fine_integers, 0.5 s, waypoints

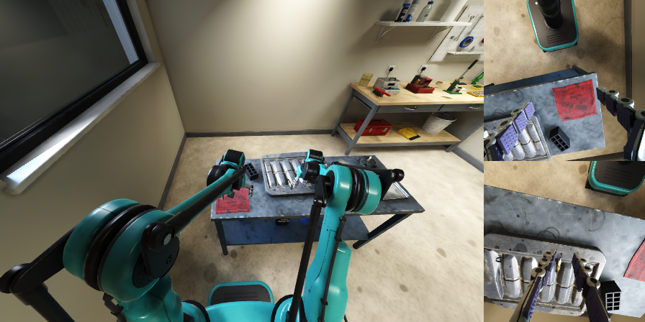R 619 -365 969, 11 0 -99, 2 100 0, 34. L 480 6 1076, 0 0 -100, 0 100 0, 116. Camera 57 -5 1746, 71 -3 -71, -4 -100 0
61869,-36528,96940,294,30333,-14,3395,47985,618,107646,-8,-31407,-29,11599

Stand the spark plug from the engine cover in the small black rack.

70794,-36690,90549,346,29782,-8,3395,48019,610,107621,-8,-31407,-13,11600
